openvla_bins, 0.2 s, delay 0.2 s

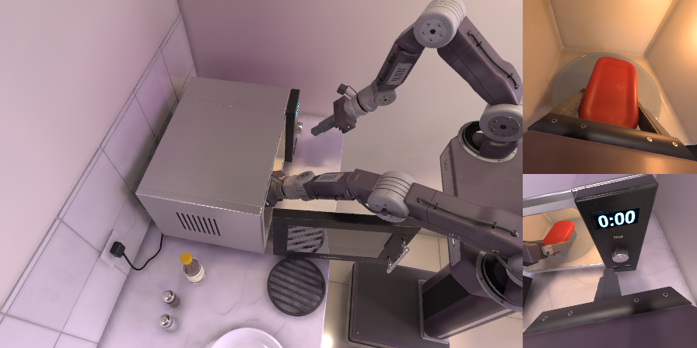R 188 -148 1173, -66 37 65, 7 -83 55, 0. L -44 56 1145, -66 9 75, 45 -75 48, 97. Camera 1026, -4 -56 -83

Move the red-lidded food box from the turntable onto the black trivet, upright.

128 128 128 128 128 128 0 131 127 124 128 128 128 214
